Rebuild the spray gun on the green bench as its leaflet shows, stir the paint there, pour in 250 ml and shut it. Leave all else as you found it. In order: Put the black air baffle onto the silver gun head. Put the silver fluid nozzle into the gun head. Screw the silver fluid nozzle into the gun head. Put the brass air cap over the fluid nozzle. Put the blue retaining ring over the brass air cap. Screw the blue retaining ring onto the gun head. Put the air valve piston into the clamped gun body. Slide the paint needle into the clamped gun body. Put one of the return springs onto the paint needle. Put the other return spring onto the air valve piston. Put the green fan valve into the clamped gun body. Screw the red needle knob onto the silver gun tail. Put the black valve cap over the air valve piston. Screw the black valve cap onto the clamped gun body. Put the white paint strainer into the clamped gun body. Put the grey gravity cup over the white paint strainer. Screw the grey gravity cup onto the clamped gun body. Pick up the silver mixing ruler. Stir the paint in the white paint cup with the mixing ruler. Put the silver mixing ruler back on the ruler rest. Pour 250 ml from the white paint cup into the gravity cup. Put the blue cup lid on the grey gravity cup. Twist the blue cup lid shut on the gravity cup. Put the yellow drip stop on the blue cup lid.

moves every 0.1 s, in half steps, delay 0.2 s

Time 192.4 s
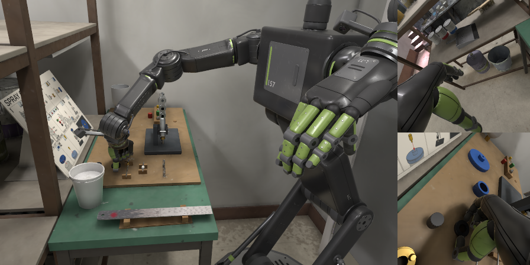C523 R430630475500600500486500599020t516519606i518565608m506544574r490540566l479539560e472547505 L541546346500600501592500539096t515512623i521394624m504394625r487393622l472396602e638511351

Rt500504500i500498499m500500498r500500498l500500498
Rt500505499m500500497r500500497l501500497
R501502503t500505499i500496499m500500497
Rm500500497r500500497l501501497
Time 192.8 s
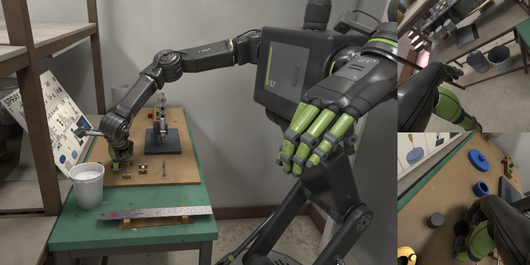C523 R430630475500600500486500599018t517520607i518562607m506544573r490540565l479539559e472548505 L541546346500600501592500539096t515512623i521394624m504394625r487393622l472396602e638511351

Ri501495499m500500497r500500497
Ri501495498m500500497l500500498
Rm500500497r500500497l500500498
hold
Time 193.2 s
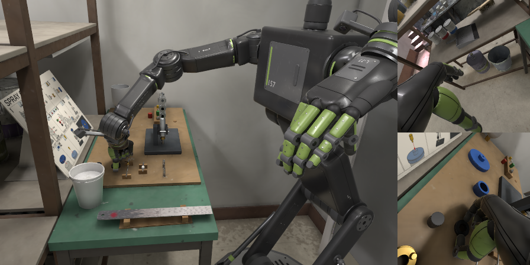C523 R430630474500600500486500599016t517522607i518563608m506544569r490540561l479540555e472548505 L541546346500600501592500539096t515512623i521394624m504394625r487393622l472396602e638511351

Rm500500497l500501498
Rr499501498
R502486505
R502462505
R502436501497498501500m500501499r500502499l500501500
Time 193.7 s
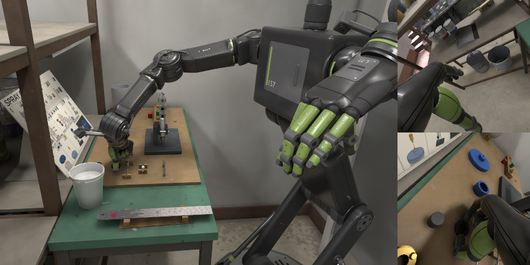C523 R431630474500600500486500599016t517522607i518563608m506544565r490541558l479541553e472548505 L541546346500600501592500539096t515512623i521394624m504394625r487393622l472396602e638511351

R504420500493498501500
R506402501490496502500
R509388504487496503500
R511380510485494504500
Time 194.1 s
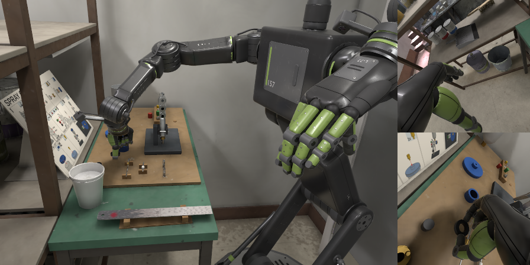C523 R431616474499600496485503599017t517522607i518563608m506545564r490543557l478541552e470540510 L541546346500600501592499539096t515512623i521394624m504394625r487393622l472396602e638511351

R511380519485494504500
R514384531482492505500
R515388546478492505500
R519396565473490505500
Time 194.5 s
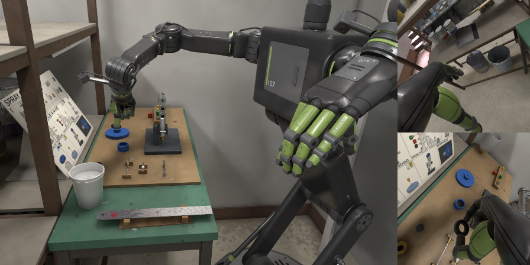C523 R433591476497599485480514597017t517522607i518563608m506545564r490543557l478542552e470527524 L541546346500600501592500539096t515512623i521394624m504394625r487393622l472396602e638511351

R520408581470488507500
R521428597467488508500
R524446610464486509500
R526468618462484508500
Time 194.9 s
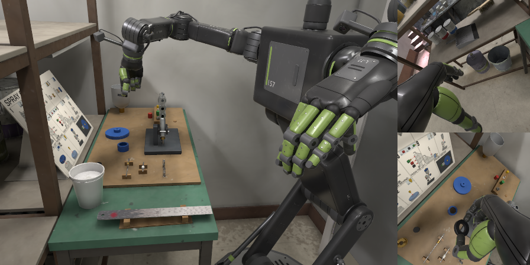C523 R437570490493593465471532590017t517522607i518563608m506545564r490543557l478542552e478519548 L541546346500600501592500539096t515512623i521394624m504394625r487393622l472396602e638511351

R529488622460484509500
R531506622457484510500
R532520621456484512500
R533534619454482513500e657554557
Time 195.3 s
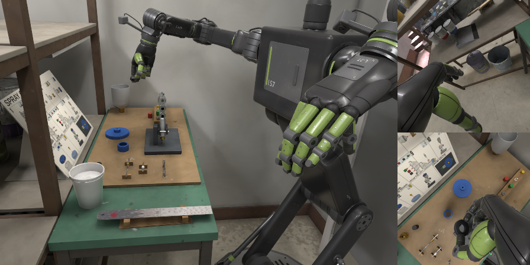C523 R442564514493579439459554574017t517522607i518563608m506545564r490543557l478542552e502525577 L541546346500600501592500539096t515512623i521394624m504394625r487393622l472396602e638511351

R535548613451482514500
R537558601446480514500t498502498
R538564590446480514500
R535564569448480515500e549554495
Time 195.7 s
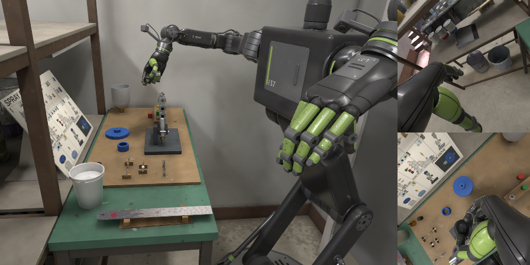C523 R450572538497552414445571545017t517522607i518563608m506545564r490543557l478542552e535537591 L541545346500600500592500539096t515512623i521394624m504394625r487393622l472396602e638511351

R534560544451480514500e523562489
R530548517458482513500e506554487
R521532497467486513500
R513520482476490508500
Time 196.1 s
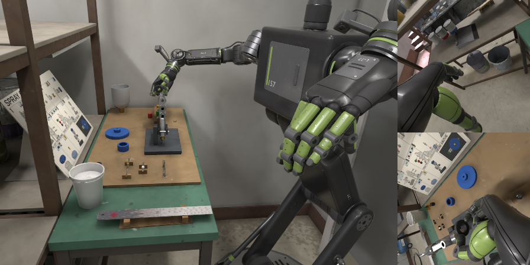C523 R458584550507516402434575507017t516522607i518563608m506545564r490543557l478542552e547548591 L541545346500600500592500539096t515512623i521394624m504394625r487393622l472396602e638511351

R509510473485494504500
R506502479493496501500
hold
R499498497500500500500
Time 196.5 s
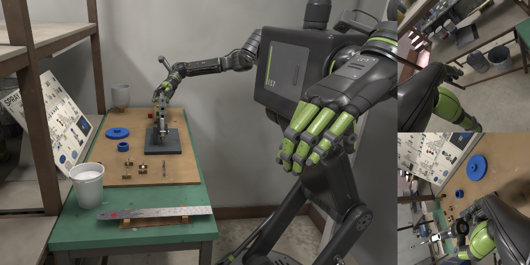C523 R461587547513500401430571491017t516522607i518563608m506545564r490543557l478542552e546555589 L541545346500600500592500539096t515512623i521394624m504394625r487393622l472396602e638511351

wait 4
R499500497
hold
hold
R499498497
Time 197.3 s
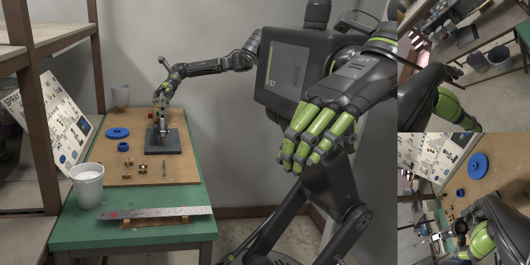C523 R461588546513500401430571490016t516522606i518563608m506545564r490543557l478542552e546555589 L541545346500600500592500539096t515512623i521394624m504394625r487393622l472396602e638511351

R498502495500496500500
R498506495500492500500
R498508495500488500500
R499508493500488500500
R500508491502488501500
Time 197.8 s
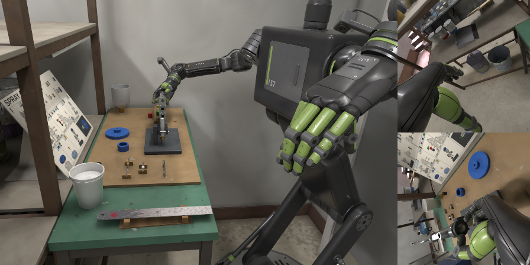C523 R461588545516500401431571488016t516522606i518563608m506545564r490543557l478542552e545555588 L541545346500600500592500539096t515512623i521394624m504394625r487393622l472396602e638511351

R501508494502490501500
R499504493502492501500
R500502491
R500500491500498500500
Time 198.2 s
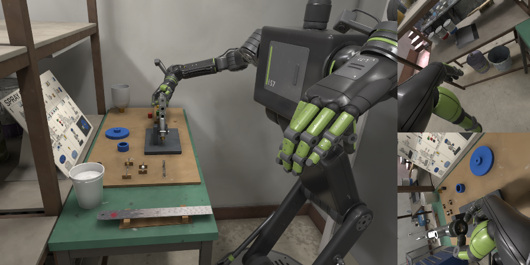C523 R462590544525500403432571483016t516522606i518563608m506545564r490543557l478542552e540554588 L541545346500600500592500539096t515512623i521394624m504394625r487393622l472396602e638511351

R502500492
R502498492
R501498494t501502499
R500498496
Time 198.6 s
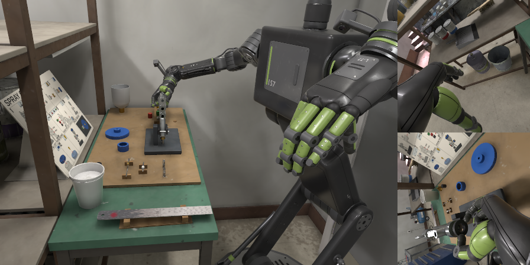C523 R462591543527500404432571481016t516522606i518563608m506545564r490543557l478542552e539554588 L541545346500600500592500539096t515512623i521394624m504394625r487393622l472396602e638511351

R500500496
R500500496
R500498496
R500498496
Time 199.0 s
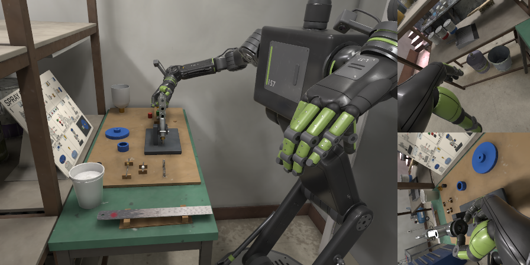C523 R462591542527500404432571481016t517523607i518563608m506545564r490543557l478542552e539554588 L541545346500600500592500539096t515512623i521394624m504394625r487393622l472396602e638511351

R500498496
R501498494
R501498494
R498498499
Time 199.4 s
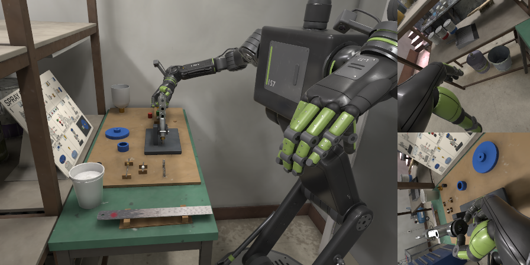C523 R462591541527500404432571481016t517523607i518563608m506545564r490543557l478542552e539554588 L541545346500600500592500539096t515512623i521394624m504394625r487393622l472396602e638511351

hold
hold
R501500498
hold
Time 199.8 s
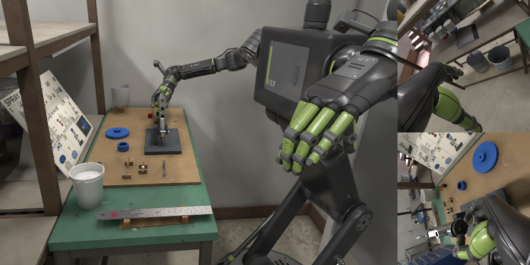C523 R462591541527500404432571481016t517523607i518563608m506545564r490543557l478542552e539554588 L541545346500600500592500539096t515512623i521394624m504394625r487393622l472396602e638511351

hold
hold
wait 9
R500498500
R500500500
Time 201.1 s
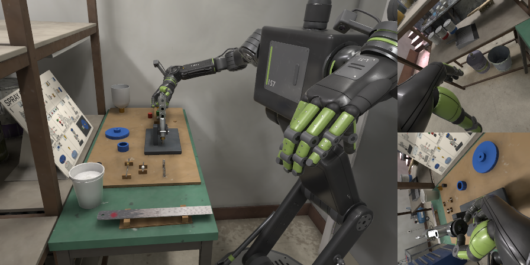C523 R462591541527500404432571481016t517523607i518563608m506545564r490543557l478542552e539554588 L541545346500600500592500539096t515512623i521394624m504394625r487393622l472396602e638511351

R499500502t499501499
R499500502
hold
R502498496
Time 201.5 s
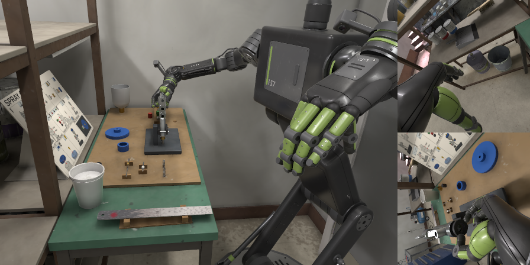C523 R462591542527500404432571481016t517522607i518563608m506545564r490543557l478542552e539554588 L541545346500600500592500539096t515512623i521394624m504394625r487393622l472396602e638511351

R501498494
hold
R500500496
R500498496
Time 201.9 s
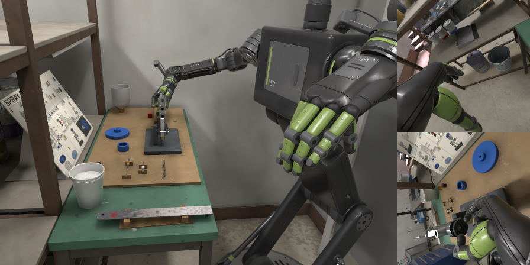C523 R462591541527500404432571481016t516522607i518562608m506545564r490543557l478542552e540554588 L541545346500600500592500539096t515512623i521394624m504394625r487393622l472396602e638511351

R501498494
hold
R500500496
R500500496
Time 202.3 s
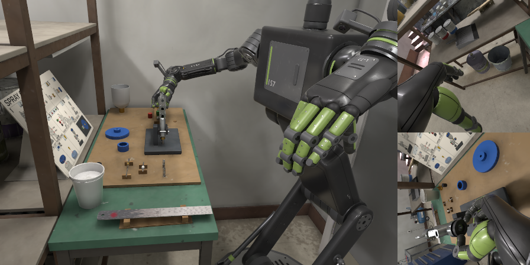C523 R462591540527500404432571481016t516522607i518562608m506545564r490543557l478542552e540554588 L541545346500600500592500539096t515512623i521394624m504394625r487393622l472396602e638511351

R500498496
R500498496
R500500496
R500500496
